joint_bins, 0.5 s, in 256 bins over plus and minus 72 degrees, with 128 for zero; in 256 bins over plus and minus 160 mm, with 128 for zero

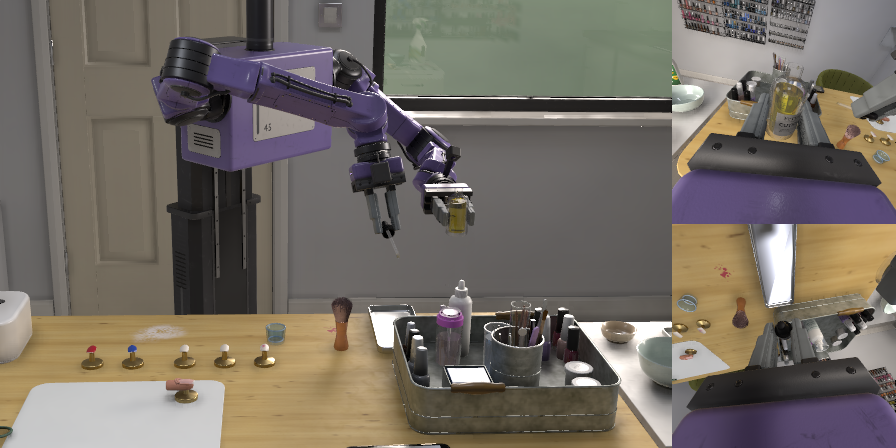R joints 118 38 57 105 62 80 -98, 567 -175 959, 37 -12 -92, 60 79 14, 23. L joints 47 29 116 95 -7 20 50, 634 -40 961, 74 -66 -9, -67 -74 0, 41. Torso joints 730. Camera 1590 -1496 1483, -63 72 -30, 75 66 2

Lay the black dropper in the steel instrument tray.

111 106 110 126 85 125 157 1 128 130 128 129 127 130 130 84 128
